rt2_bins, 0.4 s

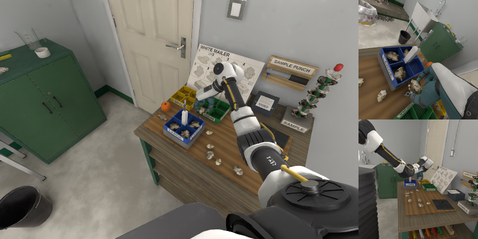R 529 -370 122, -1 -2 -100, 49 87 -2, 23, tips 15 20 124, 15 70 125, 7 45 63, -10 42 56, -22 42 51. Base. Head -24 49. Camera 64 -37 694, 60 -26 -76, -41 -91 0

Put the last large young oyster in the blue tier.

0 149 183 126 128 127 160 235 128 128 128 128 128 128 128 128 128 128 128 128 128 128 128 128 128 128 128 128
